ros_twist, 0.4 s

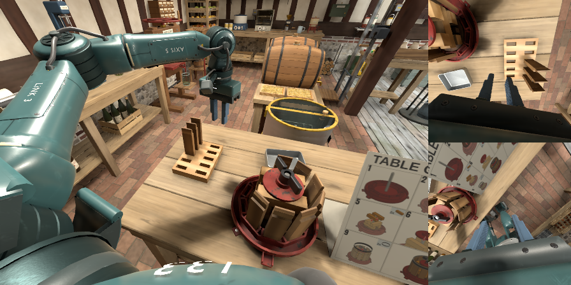R 297 -249 369, -1 -1 -100, -46 -89 1, 52. L 511 242 249, 1 -2 -100, 12 99 -2, 26. Base. Head 29 40. Camera 104 40 530, 67 37 -64, 48 -88 0

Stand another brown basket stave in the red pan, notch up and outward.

right_twist: {linear: {x: 0.000, y: 0.000, z: 0.000}, angular: {x: 0.00, y: 0.00, z: 0.00}}
right_gripper: {position: 0.052}
left_twist: {linear: {x: -0.002, y: 0.175, z: -0.026}, angular: {x: 0.02, y: -0.01, z: -1.29}}
left_gripper: {position: 0.026}
cmd_vel: {linear: {x: 0.000, y: 0.000}, angular: {z: 0.000}}
head: {pan: 0.00, tilt: 0.00}
